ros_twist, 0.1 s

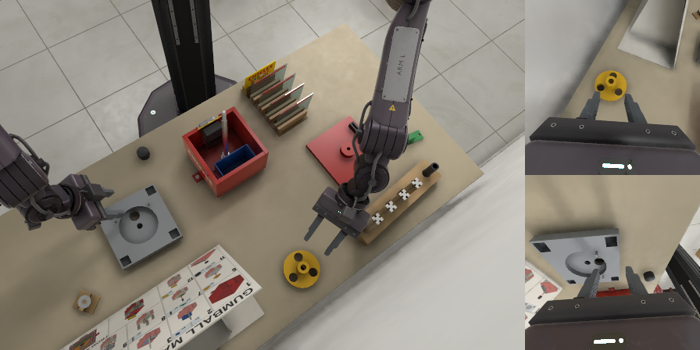R 503 -218 871, -17 42 -89, -93 -37 0, 47. L 673 228 885, 46 -47 -76, -72 -69 -1, 44. Base. Camera 816 9 1783, -34 13 -93, 18 98 7

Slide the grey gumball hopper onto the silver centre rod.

right_twist: {linear: {x: 0.000, y: 0.000, z: 0.000}, angular: {x: 0.00, y: 0.00, z: 0.00}}
right_gripper: {position: 0.047}
left_twist: {linear: {x: 0.030, y: -0.007, z: -0.034}, angular: {x: 0.00, y: 0.00, z: 0.00}}
left_gripper: {position: 0.044}
cmd_vel: {linear: {x: 0.000, y: 0.000}, angular: {z: 0.00}}
